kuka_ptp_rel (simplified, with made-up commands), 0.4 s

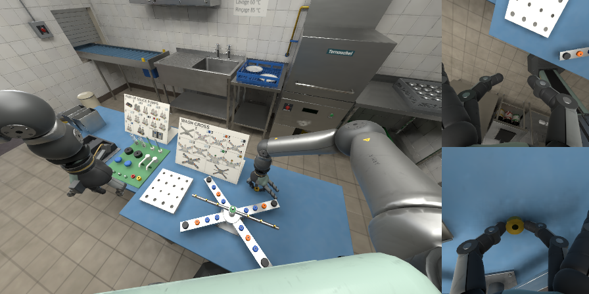R joints 82 34 -123 86 -56 -5 -95, 500 -255 21, -5 -6 -100, -53 -84 7, 26, tips 0 -23 145, 23 103 129, 0 20 147, -23 103 129. L joints 136 60 -128 135 -81 14 -122, 391 319 335, 2 9 -100, -18 -98 -9, 38, tips 0 29 145, 23 -102 129, 0 -27 146, -23 -102 130. Torso joints 913. Base. Head -7 47. Camera 134 -8 780, 68 -8 -73, -12 -99 0

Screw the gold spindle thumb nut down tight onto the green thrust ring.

R: PTP_REL {A1 0.42, A2 0.21, A3 0.15, A4 0.60, A5 -0.42, A6 -0.01, A7 0.28}
R: GRIP(8.6)
R: SET_thumb({thumb_x 0.0, thumb_y 6.3, thumb_z -2.7})
R: SET_index({index_x 0.0, index_y -6.1, index_z 5.1})
R: SET_middle({middle_x 0.0, middle_y -10.4, middle_z -4.7})
R: SET_ring({ring_x 0.0, ring_y -6.2, ring_z 5.2})
